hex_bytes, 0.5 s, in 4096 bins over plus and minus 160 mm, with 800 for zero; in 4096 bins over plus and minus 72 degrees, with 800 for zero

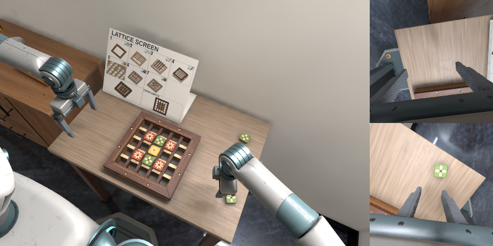R 173 863 283, 0 100 2, -6 2 -100, 53. L -350 801 514, 0 100 0, 42 0 91, 128. Base. Camera 940, 5 84 54, 100 -5 0

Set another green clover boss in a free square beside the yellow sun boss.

98F8998B67ED7FD7C19637FC7FF7FF800800800000800800800
